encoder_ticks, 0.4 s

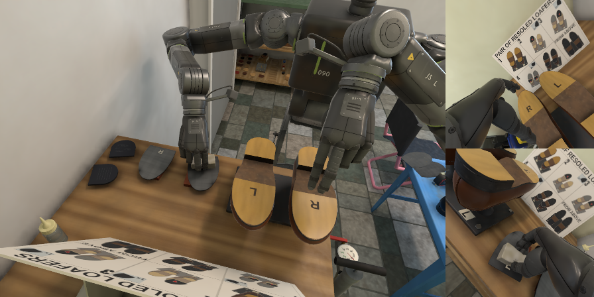R joints 43 73 -39 119 68 -60 17, 455 -302 34, 0 0 -100, 91 42 0, 18, tips 14 27 126, 24 61 125, 7 60 125, -9 41 65, -21 39 58. L joints 91 7 -56 91 45 -111 63, 530 -19 231, 0 0 -100, -100 0 0, 96, tips 15 12 123, 23 -106 124, 6 -106 125, -10 -40 66, -21 -39 60. Torso joints 225. Base. Camera 907 -86 578, -68 -23 -70, -36 93 4
2542,2879,1600,3402,2821,1367,2236,18,14,27,126,24,61,125,7,60,125,-9,41,65,-21,39,58,3085,2126,1407,3088,2565,782,2762,96,15,12,123,23,-106,124,6,-106,125,-10,-40,66,-21,-39,60,225,0,0,2048

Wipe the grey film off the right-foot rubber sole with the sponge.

2536,2888,1605,3371,2847,1386,2196,3,15,33,125,24,59,125,6,58,125,-10,41,65,-21,39,58,3086,2124,1407,3086,2564,782,2762,96,15,12,123,23,-106,124,6,-106,125,-10,-40,66,-21,-39,61,225,0,0,2048
